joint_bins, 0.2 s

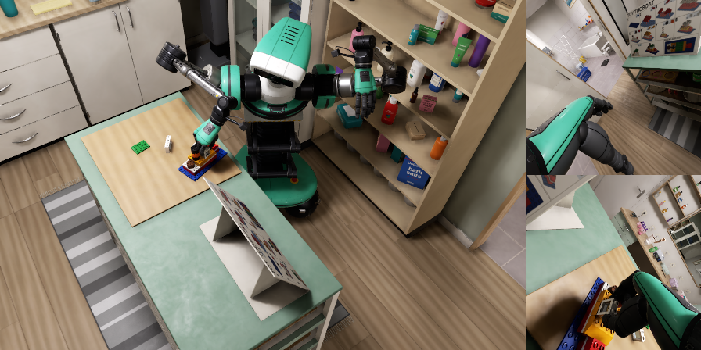R joints 15 131 31 124 97 -93 85, 459 -290 97, -15 -17 -97, 73 -68 1, 16, tips 15 24 124, 15 64 125, 7 45 63, -10 42 56, -22 41 52. L joints 156 61 -70 105 100 -115 46, 420 275 276, 1 0 -100, -100 0 -1, 96, tips 15 12 123, 21 -106 124, 4 -106 125, -13 -107 122, -28 -104 102. Torso joints 76. Base. Camera 1653 -164 1412, -63 5 -78, 6 100 1

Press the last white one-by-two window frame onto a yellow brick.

127 127 126 130 126 129 129 2 129 128 128 128 128 128 128 128 128 128 128 128 127 129 127 128 128 128 128 128 128 128 255 128 128 128 128 128 128 128 128 128 128 128 128 128 128 128 128 128 128 128
